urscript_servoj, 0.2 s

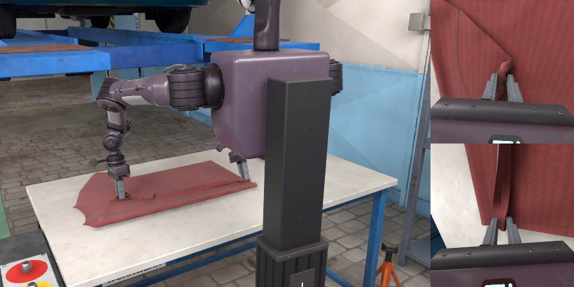R joints 81 4 -136 41 -73 42 -150, 496 -181 27, -43 -5 -90, 89 11 -43, 16. L joints 82 31 -123 51 -66 23 31, 533 341 28, -20 -2 -98, 97 13 -20, 18. Torso joints 821. Base. Camera -910 584 681, 87 -39 -30, -41 -91 0
servoj([1.4124, 0.0668, -2.3812, 0.7212, -1.2723, 0.7287, -2.6117]) # right
rq_move(218) # right
servoj([1.4349, 0.5452, -2.1540, 0.8849, -1.1460, 0.4016, 0.5358]) # left
rq_move(214) # left
set_torso([0.821])
set_base([0.000, 0.000, 0.0000])

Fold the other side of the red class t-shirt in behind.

servoj([1.4159, 0.0750, -2.3693, 0.7347, -1.2674, 0.7123, -2.6041]) # right
servoj([1.4357, 0.5519, -2.1510, 0.8935, -1.1392, 0.3927, 0.5390]) # left
